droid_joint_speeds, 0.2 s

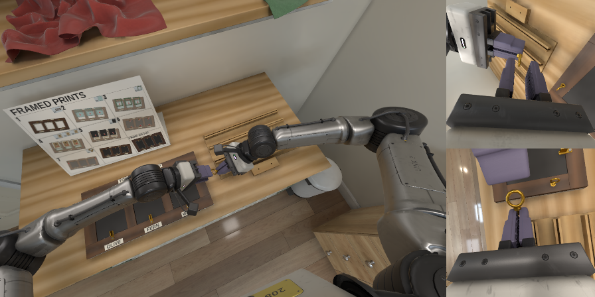R joints 63 50 -91 123 84 -40 151, 380 -77 953, -4 71 -71, 100 5 0, 3. L joints 58 38 -83 125 65 -40 -93, 377 -18 989, 4 -80 -60, -6 60 -80, 20. Torso joints 476. Base. Head -20 66. Camera 216 -20 1522, 38 -14 -91, -34 -94 0

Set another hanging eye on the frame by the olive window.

[0.00, 0.00, 0.00, 0.00, -0.01, 0.00, 0.01, 1.00, -0.08, -0.16, -0.02, -0.14, -0.06, 0.04, 0.06, 0.79, 0.000, 0.000, 0.000, 0.00, 0.00, 0.00]
